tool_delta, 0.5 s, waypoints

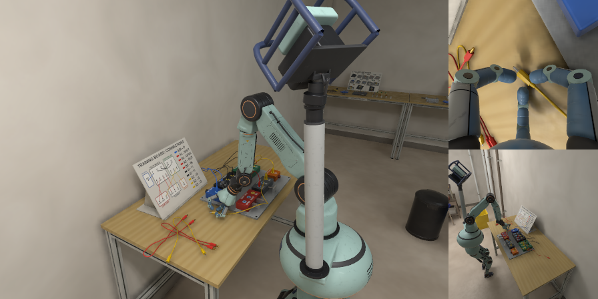R -50 826 1162, -55 83 9, 82 56 -13, 22, tips 0 -20 133, 16 10 133, -17 9 133. Base. Camera 1661, 0 39 92, 100 0 0

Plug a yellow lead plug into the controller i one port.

R500504508500500500493t500506499i496498500m505498500
